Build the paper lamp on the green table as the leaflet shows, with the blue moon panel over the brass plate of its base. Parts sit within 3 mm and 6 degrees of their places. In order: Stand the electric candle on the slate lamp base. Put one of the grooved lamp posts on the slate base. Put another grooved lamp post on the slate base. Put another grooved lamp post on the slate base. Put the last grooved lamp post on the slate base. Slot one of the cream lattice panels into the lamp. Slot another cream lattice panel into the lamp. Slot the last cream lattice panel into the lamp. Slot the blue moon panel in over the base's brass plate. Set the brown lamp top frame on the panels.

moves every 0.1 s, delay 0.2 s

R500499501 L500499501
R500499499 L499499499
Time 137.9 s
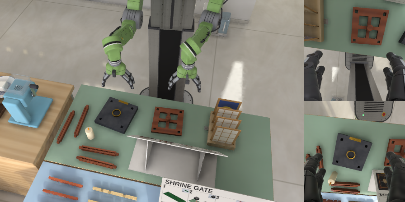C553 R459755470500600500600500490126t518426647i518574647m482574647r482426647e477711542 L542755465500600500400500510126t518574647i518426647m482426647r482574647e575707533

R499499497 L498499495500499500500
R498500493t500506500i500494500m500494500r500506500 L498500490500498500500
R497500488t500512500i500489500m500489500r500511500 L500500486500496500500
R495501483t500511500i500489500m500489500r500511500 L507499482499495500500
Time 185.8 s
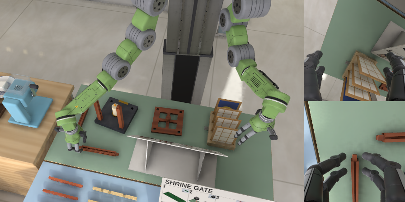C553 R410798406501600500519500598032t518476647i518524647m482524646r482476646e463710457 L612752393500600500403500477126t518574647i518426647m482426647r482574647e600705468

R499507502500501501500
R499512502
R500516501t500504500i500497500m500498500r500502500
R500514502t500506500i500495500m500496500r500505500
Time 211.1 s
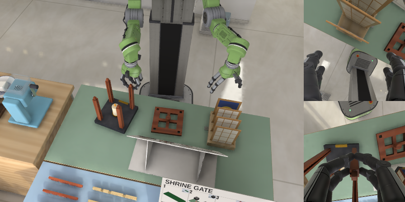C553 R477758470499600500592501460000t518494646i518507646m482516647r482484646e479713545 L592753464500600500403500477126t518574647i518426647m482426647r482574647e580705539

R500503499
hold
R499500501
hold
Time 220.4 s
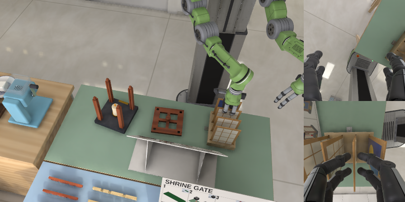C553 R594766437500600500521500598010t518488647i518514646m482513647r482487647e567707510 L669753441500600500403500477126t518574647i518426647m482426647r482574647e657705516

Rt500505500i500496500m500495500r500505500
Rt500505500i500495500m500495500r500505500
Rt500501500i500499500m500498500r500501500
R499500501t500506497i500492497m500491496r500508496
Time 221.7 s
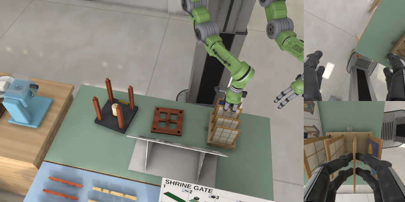C553 R594760437500600500521500598000t518494646i518508646m482507646r482493646e567705509 L669753441500600500403500477126t518574647i518426647m482426647r482574647e657705516

R500493501
hold
hold
R495498502
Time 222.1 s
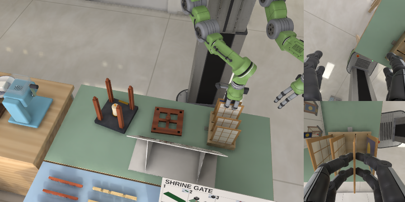C553 R594756437500600500521500598000t518494646i518508646m482507646r482493646e567703509 L669753441500600500403500477126t518574647i518426647m482426647r482574647e657705516

R489496502
R479492503
R469488504500501500500
R458486506500504500500
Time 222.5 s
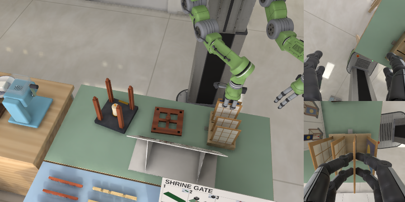C553 R589754437500600500521500598000t518494646i518508646m482507646r482493646e565703510 L669753441500600500403500477126t518574647i518426647m482426647r482574647e657705516

R450483506500507501500
R446481507500511501500
R443480507501516501500
R442480507501521501500e486497501 Le500499499
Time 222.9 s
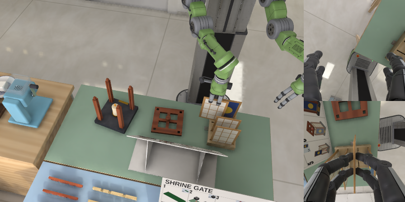C553 R572748439500600499528500596000t518494646i518508646m482507646r482493646e561701514 L669753441500600500403500477126t518574647i518426647m482426647r482574647e657705516

R443480507501525501500e487498499
R443480506501526501500e486495496
R443479506500527501500e485492493
R443480507500527501500e484492492
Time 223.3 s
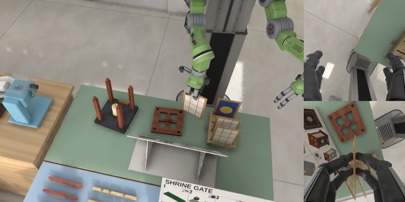C553 R547740442500600500558500582000t518494646i518508646m482507646r482493646e555699516 L669753441500600500403500477126t518574647i518426647m482426647r482574647e657705516

R443479507501527501500e483489490
R443479507501527501500
R443479507500527502500
R444479508500526502500
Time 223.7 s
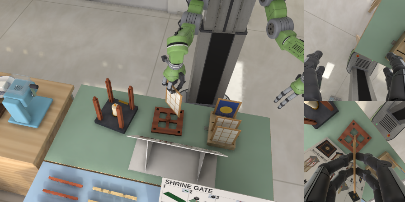C553 R522731444500600500585500552000t518494646i518508646m482507646r482493646e548695513 L669752441500600500403500477126t518574647i518426647m482426647r482574647e657705516

R444478509500526501500
R445477510500527501500
R445477511500527502500
R449479510500526502500
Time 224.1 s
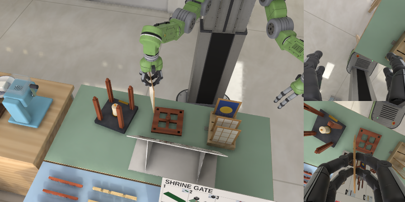C553 R497722447500600501599500515000t518494646i518508646m482507646r482493646e538688508 L669753441500600500403500477126t518574647i518426647m482426647r482574647e657704516

R453481510499524501500
R461485508499520501500
R471490506500517502500
R483495504500512502500
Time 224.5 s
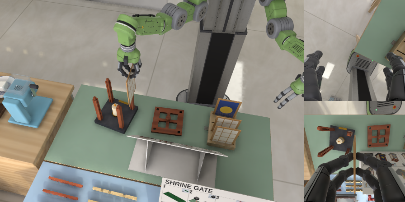C553 R473713452499600501597501474000t518494646i518508646m482507646r482493646e523678504 L669752441500600499403500477126t518574647i518426647m482426647r482574647e657704516

R492497503499506501500
R498498502499503501500
hold
hold
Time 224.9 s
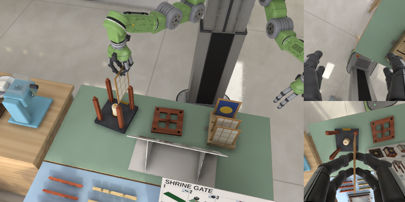C553 R468712453499600501593502463000t518494646i518508646m482507646r482493646e520678503 L669753441500600500403500477126t518574647i518426647m482426647r482574647e657704516

R501499501
hold
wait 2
R502498500
hold
